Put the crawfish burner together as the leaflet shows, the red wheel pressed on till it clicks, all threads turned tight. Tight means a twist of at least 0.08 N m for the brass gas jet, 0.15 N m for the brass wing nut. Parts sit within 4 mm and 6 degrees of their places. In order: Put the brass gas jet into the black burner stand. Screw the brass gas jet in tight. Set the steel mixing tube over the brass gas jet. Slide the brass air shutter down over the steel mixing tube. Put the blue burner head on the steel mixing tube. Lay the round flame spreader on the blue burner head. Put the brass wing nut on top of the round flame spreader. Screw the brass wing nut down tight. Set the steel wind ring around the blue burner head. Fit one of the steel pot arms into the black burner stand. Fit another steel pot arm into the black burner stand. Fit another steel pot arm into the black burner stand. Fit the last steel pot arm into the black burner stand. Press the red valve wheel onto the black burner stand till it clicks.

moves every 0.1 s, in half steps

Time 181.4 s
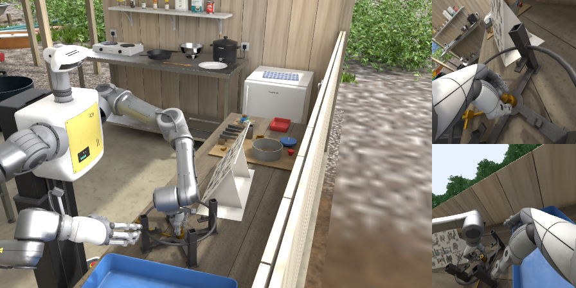C527 R438671454539550577589500455104t509490633i525612635m507613635r489613631e309656421 L476719507500600499495499400028t515471634i526427635m507427635r489457571e466638560

L499500504500414500500
L499498504500436500500
L499498504500464500500
hold
hold
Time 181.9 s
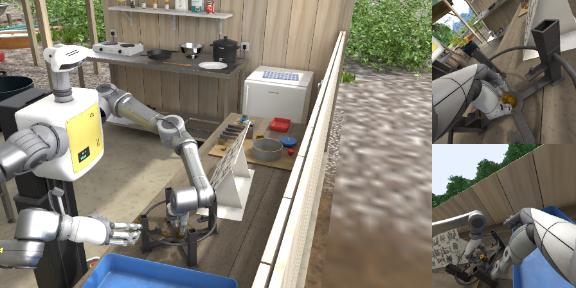C527 R438671454539550577589500455104t509490633i525612635m507613635r489613631e309656421 L476719507500600500535500406028t515471634i526427635m507427635r489457571e465645560

L497498504500504500500t500499500m500501500
Lt501496500i500504500m500504500
L497498504500504500500m500504500
Lt501496500m500504500
L498498502500504500500t501497500i500504500m500504500
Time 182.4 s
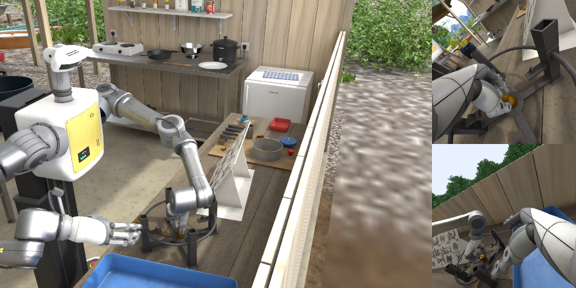C527 R438671454539550577589500455104t509490633i525612635m507613635r489613631e309656421 L476719507500600500532500405019t516467634i526431635m507431635r489457571e465645560

L500498502500504500500t501497500i500504500m500504500
L499498504500506500500t500499500i500504500m500504500
L497498504500510500500i499500500m499500500
L498498502498526500500t501492498i499503499m500503499r500500499
L498498502498548498500t502483495i499506498m500506497r500500497
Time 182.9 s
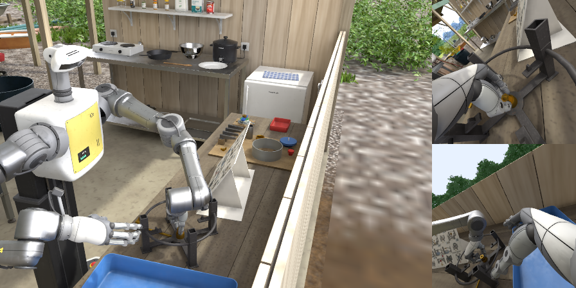C527 R438671454539550577589500455104t509490633i525612635m507613635r489613631e309656421 L476719507500600500517500401015t516465634i525433635m506434635r489457571e465644559

L497498504500572498500t502479493i499510497m500509496
L497498504500592500500t501481493r500500497
L499498504500600500500t502480493i498511496m500509496r500500497
L499496504500602498500t501481493r500500497
L499496504500602498500t501481494r500500497
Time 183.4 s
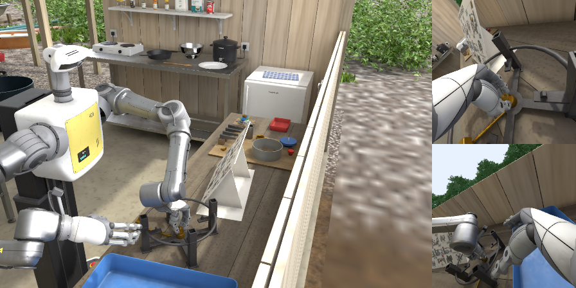C527 R438671454539550577589500455104t509490633i525612635m507613635r489613631e309657421 L476719507501600500436500423013t516464634i526434635m507435634r489457566e468631562

L500496502500602500500t501481494r500499497
L500496502500602500500t501480493i498510497m499508497r500499497
L500498502500602500500t501480493r500499497
L500498502500602500500t501480493
L500498502500600500500t501480493r500499498e519456554
